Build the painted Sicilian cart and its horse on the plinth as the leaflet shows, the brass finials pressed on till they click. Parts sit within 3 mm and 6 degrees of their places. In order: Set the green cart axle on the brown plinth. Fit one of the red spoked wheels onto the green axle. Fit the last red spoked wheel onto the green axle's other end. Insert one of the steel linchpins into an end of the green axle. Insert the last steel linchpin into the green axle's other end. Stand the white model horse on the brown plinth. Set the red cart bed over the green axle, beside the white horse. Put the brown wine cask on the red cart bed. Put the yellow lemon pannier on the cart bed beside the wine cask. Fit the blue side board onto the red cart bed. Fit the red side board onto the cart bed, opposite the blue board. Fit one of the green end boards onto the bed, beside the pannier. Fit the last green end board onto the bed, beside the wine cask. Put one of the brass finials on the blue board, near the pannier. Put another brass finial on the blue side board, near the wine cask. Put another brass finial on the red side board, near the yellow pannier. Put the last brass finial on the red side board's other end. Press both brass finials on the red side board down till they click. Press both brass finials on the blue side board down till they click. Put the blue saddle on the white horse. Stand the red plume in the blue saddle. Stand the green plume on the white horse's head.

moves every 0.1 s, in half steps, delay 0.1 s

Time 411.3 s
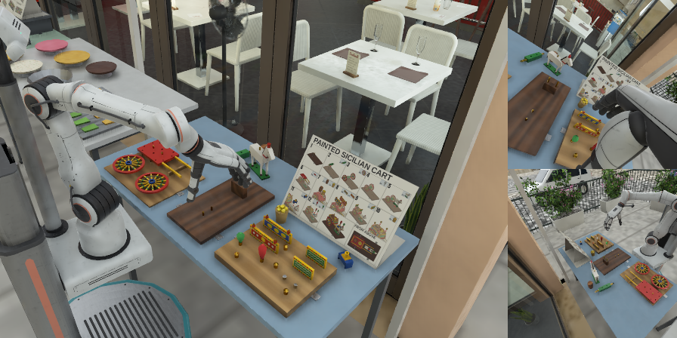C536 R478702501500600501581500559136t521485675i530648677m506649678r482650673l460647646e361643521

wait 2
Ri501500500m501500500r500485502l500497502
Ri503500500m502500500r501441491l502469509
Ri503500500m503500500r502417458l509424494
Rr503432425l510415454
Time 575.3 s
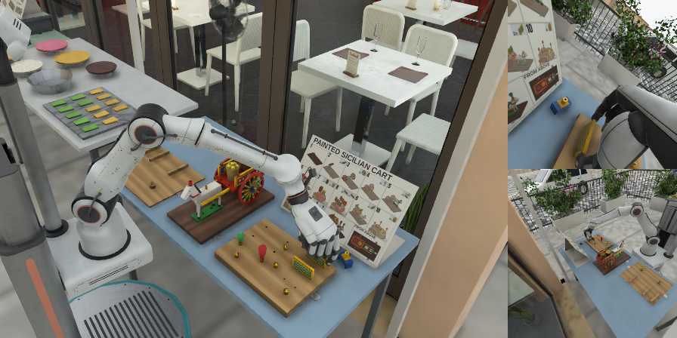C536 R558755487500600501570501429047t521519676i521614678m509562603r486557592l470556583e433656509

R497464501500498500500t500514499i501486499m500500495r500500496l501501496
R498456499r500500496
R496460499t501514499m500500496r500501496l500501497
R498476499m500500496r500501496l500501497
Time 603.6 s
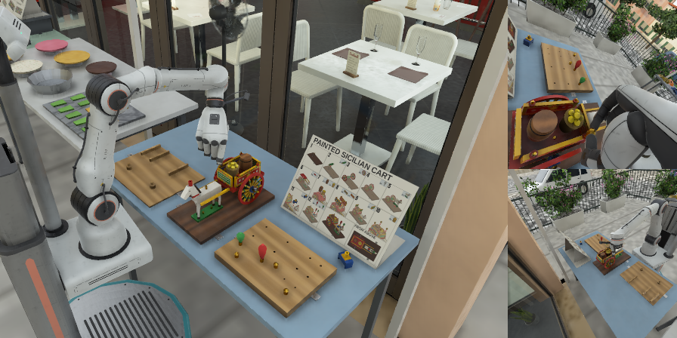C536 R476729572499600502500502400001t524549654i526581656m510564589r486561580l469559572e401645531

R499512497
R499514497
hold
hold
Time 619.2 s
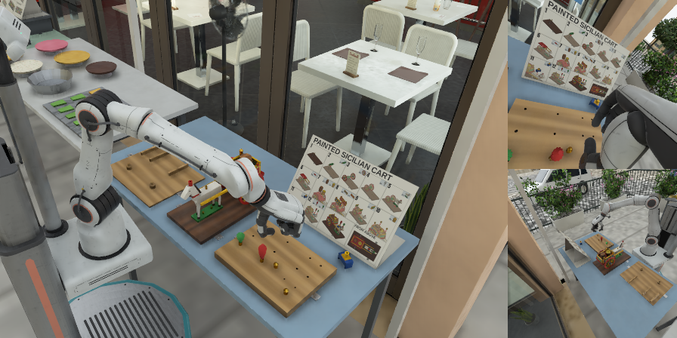C536 R527734481499600502594501533012t524542654i525591657m509561605r486557593l470556585e403643502

R499602496499496497500
R497586503499498497500
R497566503498498499500
R497536503
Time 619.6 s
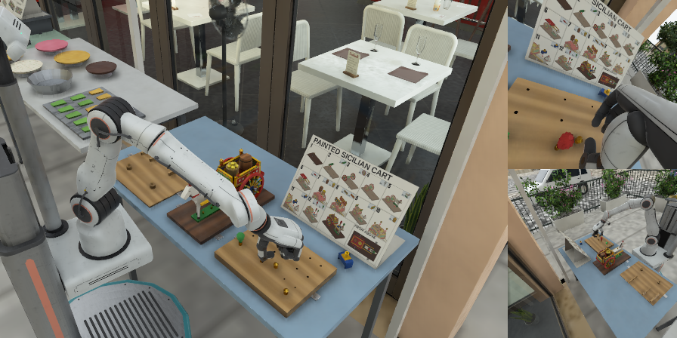C536 R527754479499600502593501536012t524542654i525591657m509561605r486557593l470556585e411646498

hold
hold
hold
hold
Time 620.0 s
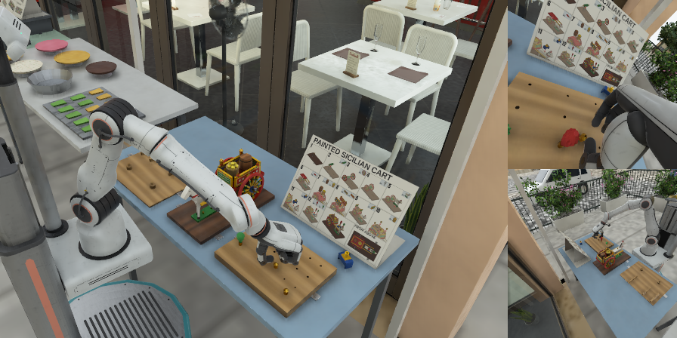C536 R527757480499600501593501536012t524542654i525591657m509561605r486557593l470556585e413647498

hold
hold
R497496501
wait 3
R497518501
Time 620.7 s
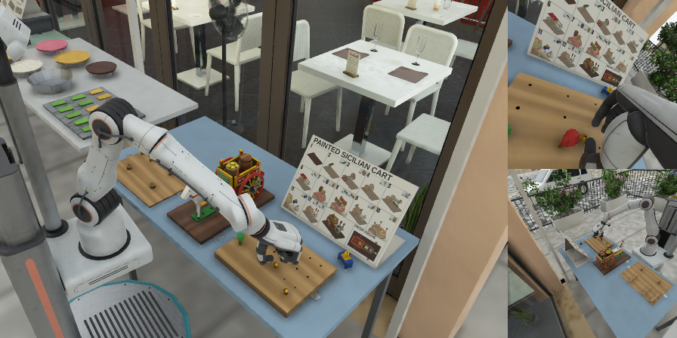C536 R527757480499600501593501536012t524542654i525591657m509561605r486557593l470556585e413647498

R497538501
R497544501
R497534501
R497518501
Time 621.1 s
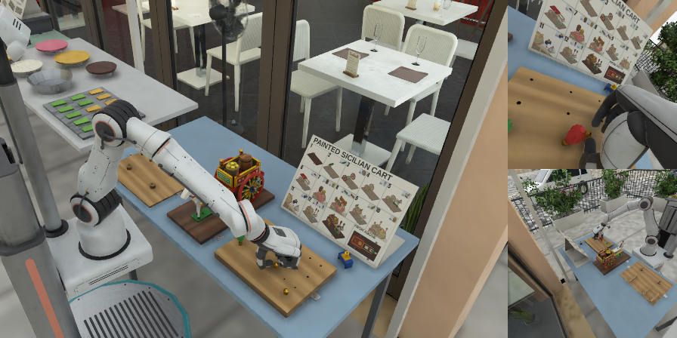C536 R527763480499600501593501536012t524542654i525591657m509561605r486557593l470556585e415648497

hold
hold
Rt500503500i500497500
Rt500505500i500495500
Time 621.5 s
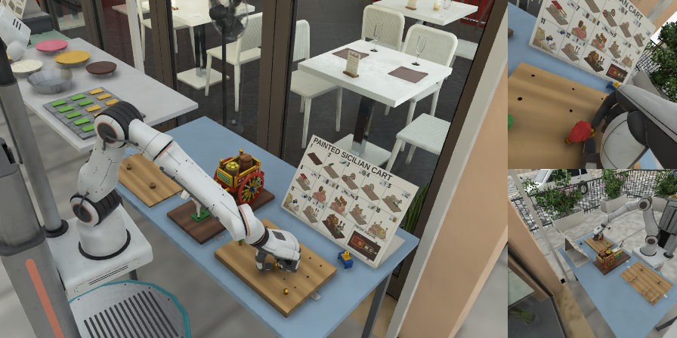C536 R527766480499600501593501536012t524542654i525591657m509561605r486557593l470556585e416649496

hold
Ri501495500
Rt500502501i501495500
Rt500502500i501495500
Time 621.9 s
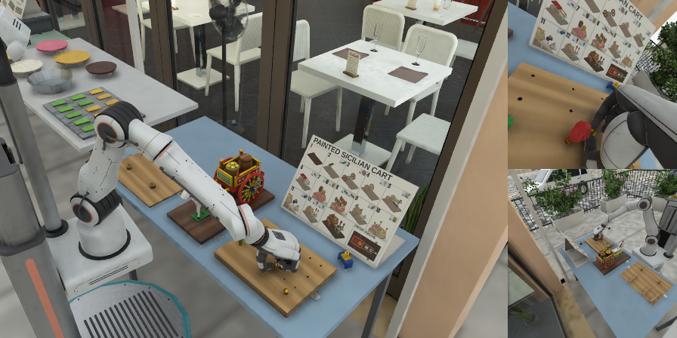C536 R527766480499600501593501536004t524547654i525585657m509561605r486557593l470556585e416649496

Rt500503500i500495500
Rt500500499i500498499
Rt501504498i501496497m500500497r499500498l500500497
Rt501507496i501493495m500499495r500500496l501500496
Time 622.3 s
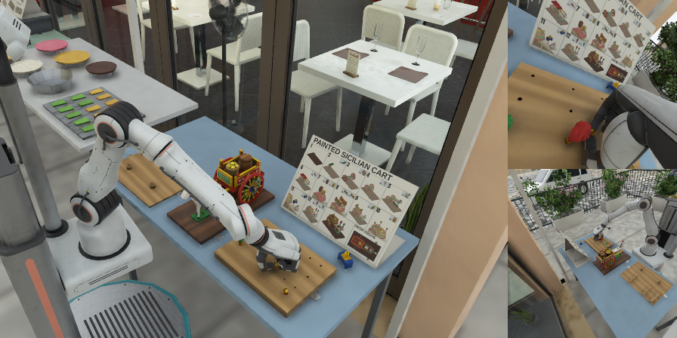C536 R527766480499600501593501536002t524548655i526582657m509561605r486557593l470556585e416648496

R497496501t501508496i501493496r500500496
R497482501t501509497i501492497m500500495r500500496l501501496
R500466500m500500495r500500496
R500458500m500500496r500501496l501501497
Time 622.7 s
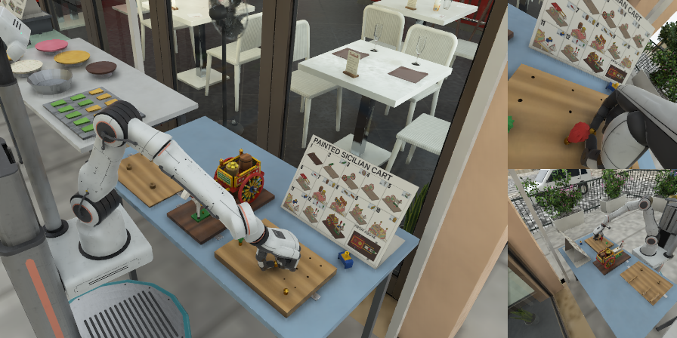C536 R526764480499600501593500536000t525549654i526581656m509561598r486557588l470556579e415648497

R498460499m500500496r500501496l500501497
R497476501m500500496r499501496l500501497
hold
Rm500501497r499501497l500501497
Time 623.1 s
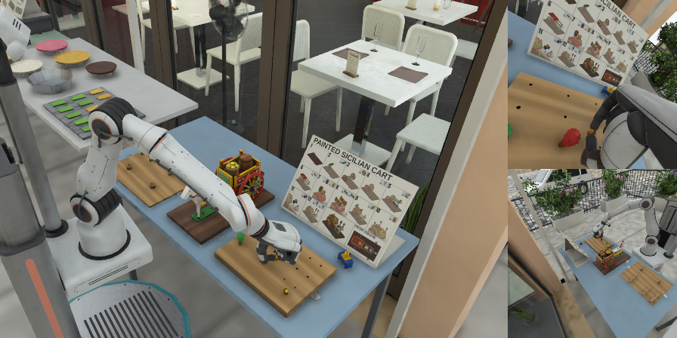C536 R527757480499600501593500536000t525549654i526581656m509561593r486558583l470558575e412647498

hold
R497494501
R497472501m500502498r500502499l500501499
R500446500
R500422500498502499500
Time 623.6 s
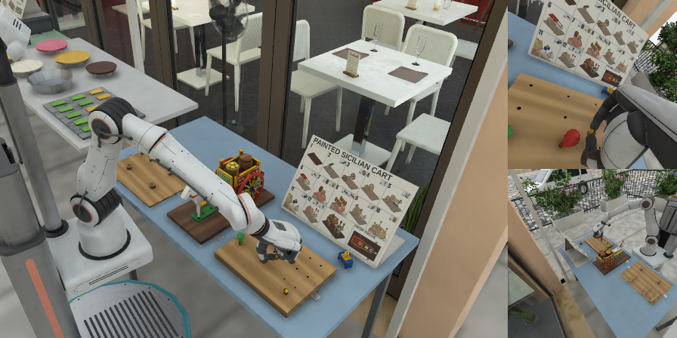C536 R526755480499600501593501536001t525549654i526581656m509563590r486559581l469559573e412646498

R496410505499502502500r500502499
R492402518499502502500
R484412533499502504500
R476432557499502504500
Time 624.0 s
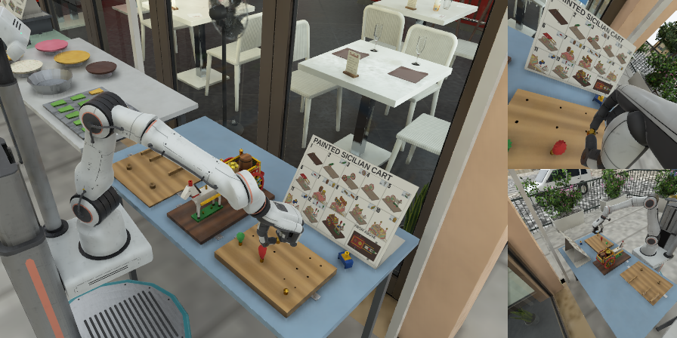C536 R526737481499600500594501535001t524549654i526581656m509564589r486561580l469560572e405644502

R467456577501504504500
R461478588501504504500
R459488592499502504500
R462494591499502504500
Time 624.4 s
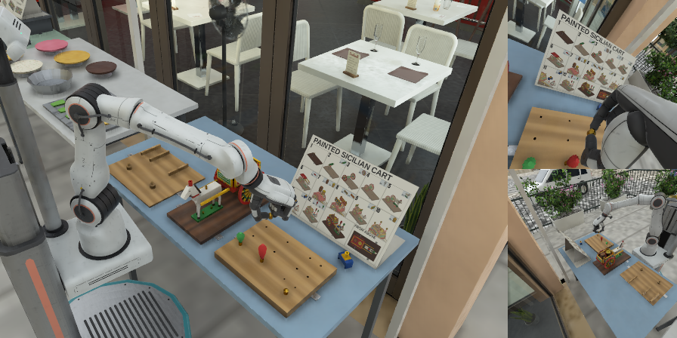C536 R519726496497600500595503532001t524549654i526581656m509564589r486561579l469560572e394641508

R461494592501504504500
R460494590501504504500
R460492590501502504500
R460492590501502504500
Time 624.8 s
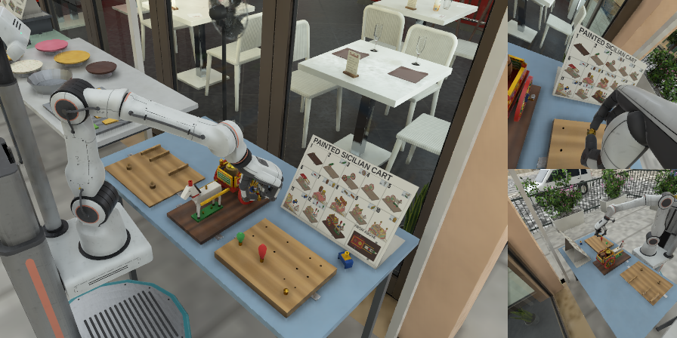C536 R511725516494600499595506529001t524549654i526581656m509564589r486561579l469560572e383640511

R459494592501502504500
R462494591501502504500
R462494591501504504500
R463492589
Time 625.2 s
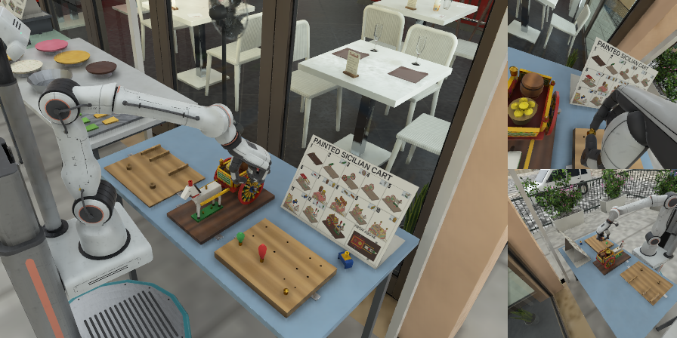C536 R502724536491600498596509527001t524549654i526581656m509564589r486561579l469560572e376640510

R461496586501502503500
R472514562501502503500
R484528535
R493522513501500503500
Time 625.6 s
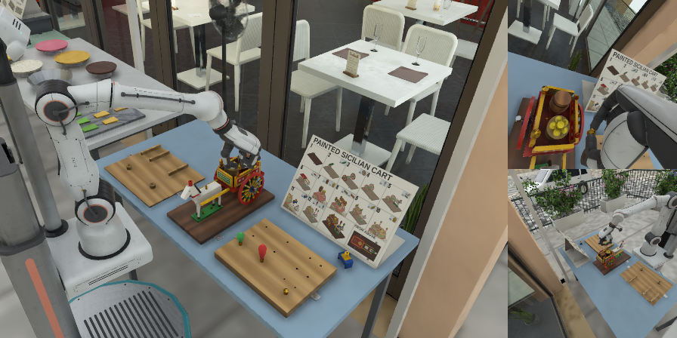C536 R494724553490599497596510525001t524549654i526581656m509564589r486561579l469560572e373640508

hold
R500500500
R500500500502500501500
hold
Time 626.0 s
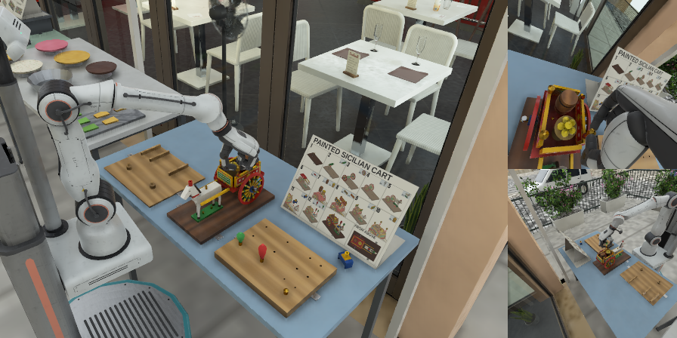C536 R493727555489599497596511525001t524549654i526581656m509564589r486561579l469560572e374640509

hold
R499504497
R499508497499500497500
R498512499
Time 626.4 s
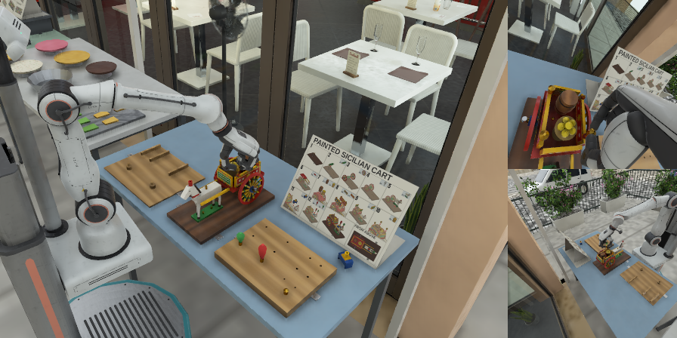C536 R493728555489599498596511525001t524549654i526581656m509564589r486561579l469560572e374640509

R500510500
R500514500
R499516497
hold
